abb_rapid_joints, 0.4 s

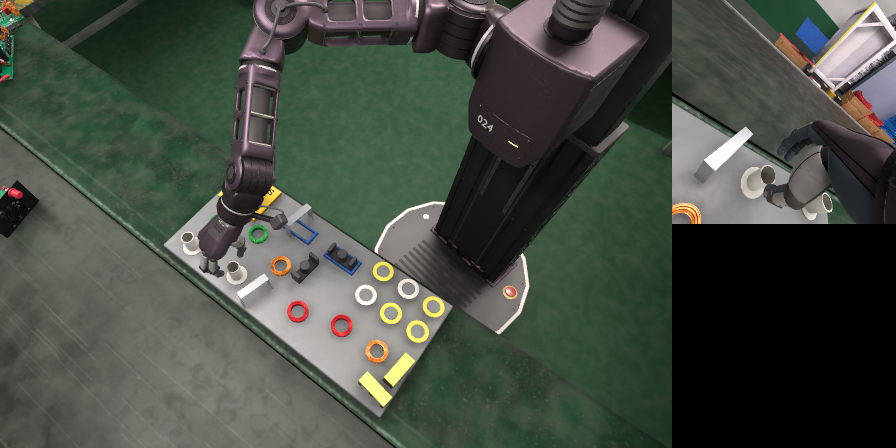R joints 99 41 -124 89 -121 39 -112, 603 -193 836, 0 0 -100, 100 4 0, 37, tips 13 14 104, 20 64 105, 5 64 105, -9 34 55, -18 33 50. Torso joints 602. Base. Camera 675 208 1617, -31 -37 -87, -76 65 0
MoveAbsJ [98.6,41.1,-124.1,88.8,-121.5,39.4,-112.3], vmax, fine, tool0;
g_MoveTo 37.4;
Set_thumb [12.6,14.4,104.0];
Set_index [19.8,64.2,105.3];
Set_middle [5.5,64.5,104.8];
Set_ring [-8.6,33.9,55.4];
Set_little [-18.0,32.7,50.0];
Set_torso [602.1];
Set_base [0.0,0.0,0.0];

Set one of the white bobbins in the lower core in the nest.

MoveAbsJ [98.1,41.1,-124.0,88.6,-121.8,39.2,-112.0], vmax, fine, tool0;
g_MoveTo 37.7;
Set_thumb [12.8,14.8,104.0];
Set_index [19.9,64.5,105.3];
Set_middle [5.5,64.7,104.8];
Set_ring [-8.7,34.0,56.0];
Set_little [-17.8,32.7,50.1];
Set_base [-0.1,0.0,0.0];
